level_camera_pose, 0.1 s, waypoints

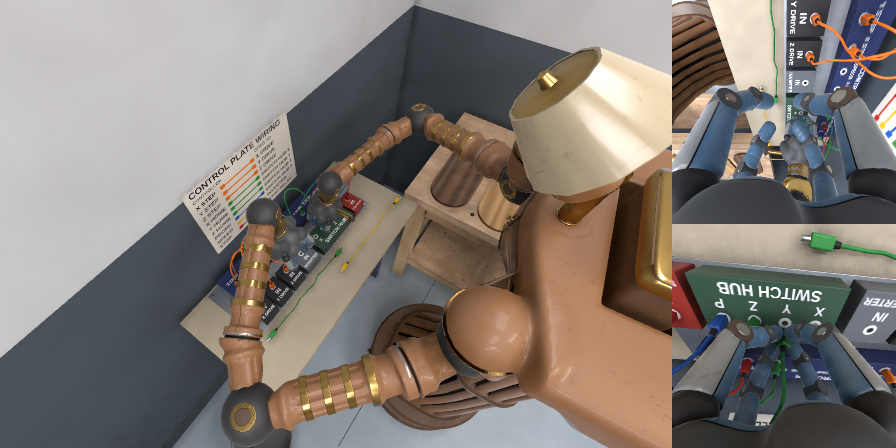R -68 1127 728, -13 99 11, -96 -10 -26, 9, tips 0 -15 178, 14 0 178, 1 13 178, -14 0 177. L -146 932 494, 12 98 17, -98 15 -15, 43, tips 0 31 179, 32 0 179, 0 -31 178, -32 0 179. Base. Camera 1221, -1 84 54, 100 1 0
R483782432487599511404490474009t500500500i500500500m500500500r500500500 L464733373512598517402515485043t500500500i500500500m500500500r500500500 B500500500

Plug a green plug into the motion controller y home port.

R483783432487599511404490474001t500529479i458500465m498459466r540500467 L463733373512598517402515485043t500500499i500499499r500500499 B500500499
